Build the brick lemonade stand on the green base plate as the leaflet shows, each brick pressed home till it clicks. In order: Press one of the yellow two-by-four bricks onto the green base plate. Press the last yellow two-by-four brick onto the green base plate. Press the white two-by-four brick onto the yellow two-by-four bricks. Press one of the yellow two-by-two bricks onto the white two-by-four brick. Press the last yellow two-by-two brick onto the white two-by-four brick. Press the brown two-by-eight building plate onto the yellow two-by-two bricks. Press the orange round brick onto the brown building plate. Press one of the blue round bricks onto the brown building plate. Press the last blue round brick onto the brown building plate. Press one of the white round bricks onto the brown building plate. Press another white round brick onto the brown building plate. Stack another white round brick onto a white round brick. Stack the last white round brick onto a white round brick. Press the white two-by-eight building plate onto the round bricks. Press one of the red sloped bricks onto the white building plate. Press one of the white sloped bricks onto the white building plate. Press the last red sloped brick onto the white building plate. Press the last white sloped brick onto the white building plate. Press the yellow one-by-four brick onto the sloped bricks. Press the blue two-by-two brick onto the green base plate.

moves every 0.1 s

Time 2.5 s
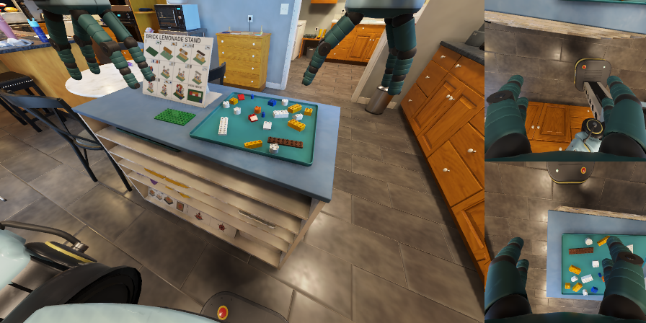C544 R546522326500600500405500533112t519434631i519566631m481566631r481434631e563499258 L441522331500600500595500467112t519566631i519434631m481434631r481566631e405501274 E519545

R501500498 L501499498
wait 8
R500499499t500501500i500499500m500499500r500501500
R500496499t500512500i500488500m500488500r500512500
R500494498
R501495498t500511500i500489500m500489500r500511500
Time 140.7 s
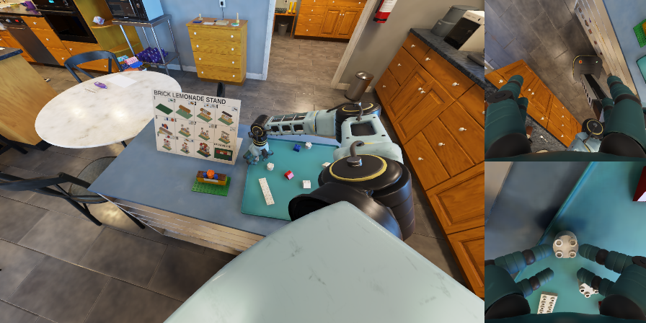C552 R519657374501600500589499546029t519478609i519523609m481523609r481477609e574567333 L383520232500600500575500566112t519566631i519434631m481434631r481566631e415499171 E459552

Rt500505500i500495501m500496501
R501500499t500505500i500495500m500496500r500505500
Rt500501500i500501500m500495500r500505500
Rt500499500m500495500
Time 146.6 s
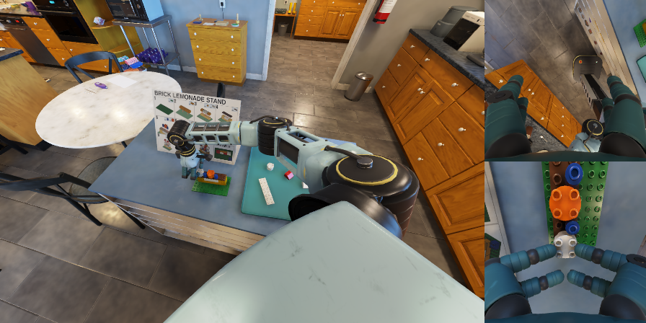C552 R450646350502600498484498401020t519482608i519518609m481510605r481491605e523579336 L383520232500600500575500566112t519566631i519434631m481434631r481566631e415499171 E459552

Rt500505498i500489493
hold
hold
R502503500t500503499i500494497
R502499500t500500501i500500501
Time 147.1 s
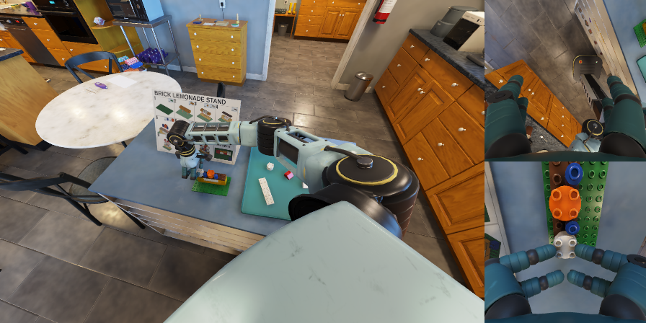C552 R450646350502600498484498401020t519482608i519518608m481510605r481491605e523579336 L383520232500600500575500566112t519566631i519434631m481434631r481566631e415499172 E459552

R502498500t500498500i500502500m500502500r500498500
R501496500t500495500i500505500m500505500r500495500
R502495499t500492502i500508502m500512502r500487502
R503492499t500494501i500506501m500512503r500487503
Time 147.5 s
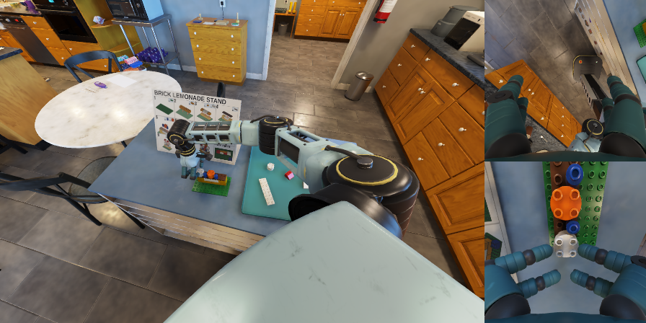C552 R451645350501600498484498401030t519477609i519523609m481516606r481484606e524578335 L384520232500600500575500566112t519566631i519434631m481434631r481566631e416499171 E459552

R509488500501495501500m500510504r500489504
R519484502502490502500t500499500i500501500m500506503
R537484505502481502500m500504502
R555487507501474501500r500498501
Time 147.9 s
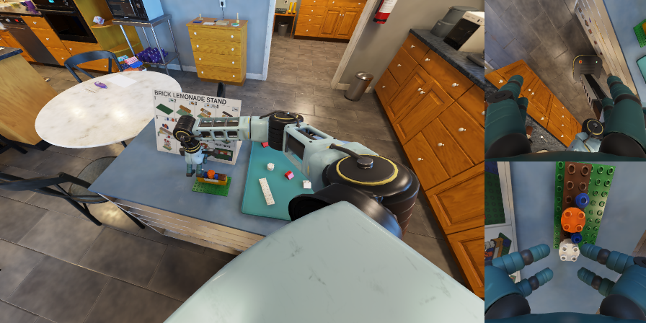C552 R458640351500600500497500400034t519475609i519525610m481524609r481476609e531577338 L384520232500600500575500566112t519566631i519434631m481434631r481566631e416499171 E459552

R570491509500469500500
R578495509500467499500
R582498510500466499500
R583500510499466499500
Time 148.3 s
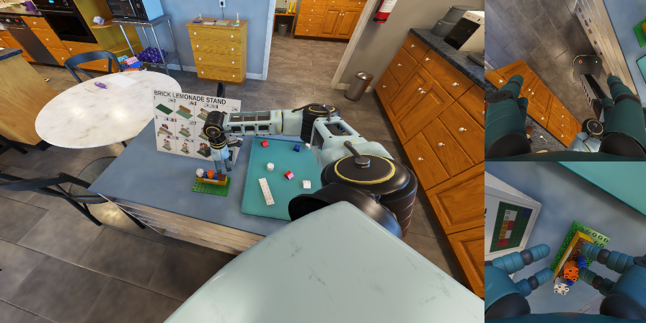C552 R482639354499600501533501406034t519475609i519525610m481525610r481475610e553572339 L384520232500600500575500566112t519566631i519434631m481434631r481566631e415499171 E459552

R583503510499467499500
R582505510499467499500
R582508509499467499500
R581510509500467499500
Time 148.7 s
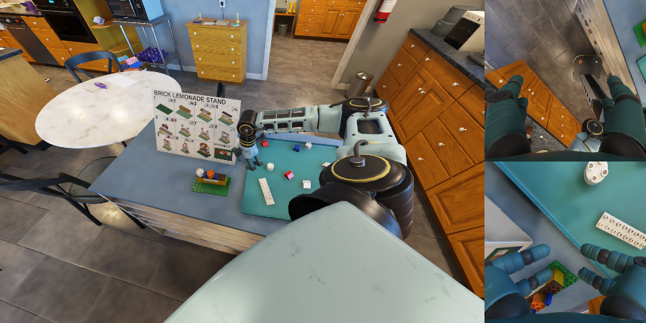C552 R508641358500600500566500425034t519475609i519525610m481525610r481475610e575563334 L383520232500600500575500566112t519566631i519434631m481434631r481566631e415499171 E459552

R576515509500468499500
R568519508500469500500
R552523506500475500500
R536523504500481499500
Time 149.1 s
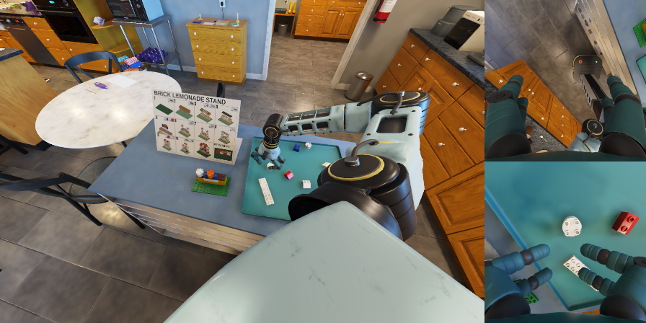C552 R529647360499600500587501450034t519475609i519525610m481525610r481475610e587556326 L383520232500600500575500566112t519566631i519434631m481434631r481566631e415499171 E459552

R519517502500489499500
hold
hold
R501500499
hold
